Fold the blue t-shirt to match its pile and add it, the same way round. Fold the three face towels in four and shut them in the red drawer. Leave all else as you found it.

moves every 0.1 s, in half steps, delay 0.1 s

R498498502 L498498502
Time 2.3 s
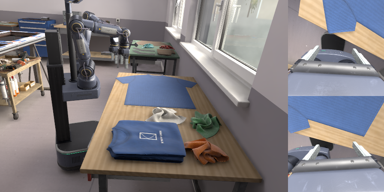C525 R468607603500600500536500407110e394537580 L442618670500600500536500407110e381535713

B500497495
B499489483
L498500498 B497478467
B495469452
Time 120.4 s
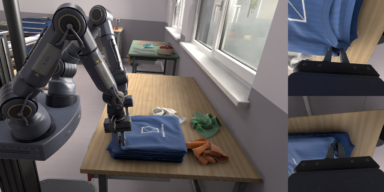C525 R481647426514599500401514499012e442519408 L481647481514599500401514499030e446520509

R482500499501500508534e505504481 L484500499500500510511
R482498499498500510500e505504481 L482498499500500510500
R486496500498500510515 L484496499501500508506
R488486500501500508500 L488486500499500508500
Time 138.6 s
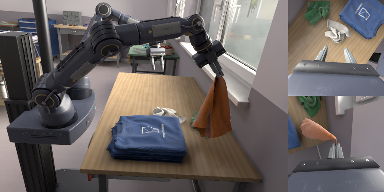C525 R578560437564577500577436500003e467529411 L525593545518589458410498457056e439518569

R492440511499500492500 L484504507489534494500
R490438510499500494500 L482504509491534496500
R490438508501500494500 L481504507491532496500
R490440508501500492500 L481502505491532496500
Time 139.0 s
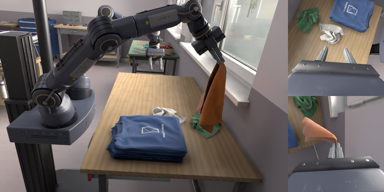C525 R577547439568573500573432500003e466527415 L522594547509585448402499482053e442522573

R490452508 L485502503492526497500
R493464505499500496500 L489502502494520497497
R496482501 L494500501
R498494500500500498500
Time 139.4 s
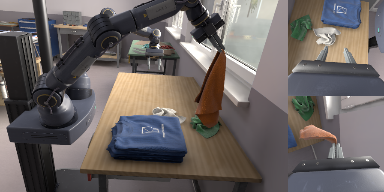C525 R576538441570571500571430500003e466526417 L520595548501582443400500499053e444524575

L496498499
R496498497
hold
hold
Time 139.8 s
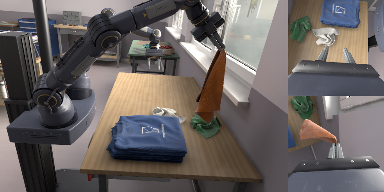C525 R576537441571571500571429500003e466526418 L519595548501582442400500499050e444524576

hold
hold
hold
hold
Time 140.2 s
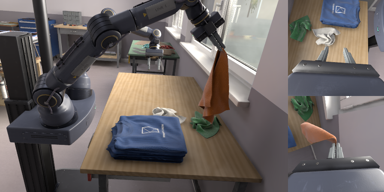C525 R576537441571571500571429500003e466526417 L519595548501582442400500499050e444524576

hold
hold
hold
hold
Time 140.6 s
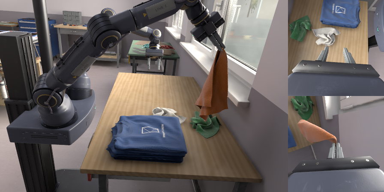C525 R576537441571571500571429500003e466526417 L519595548501582442400500499050e444524576

hold
hold
hold
hold
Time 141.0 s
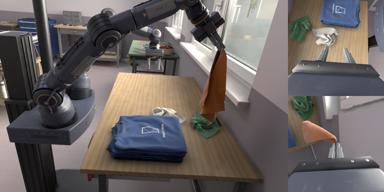C525 R576537441571571500571429500003e466526417 L519595548501582442400500499050e444524576

hold
hold
hold
hold
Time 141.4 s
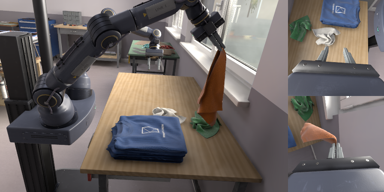C525 R576537441571571500571429500003e466526417 L519595548501582442400500499050e444524576

hold
hold
hold
hold
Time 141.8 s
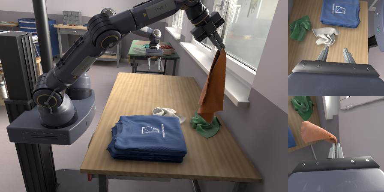C525 R576537441571571500571429500003e466526417 L519595548501582442400500499050e444524576

hold
hold
hold
hold
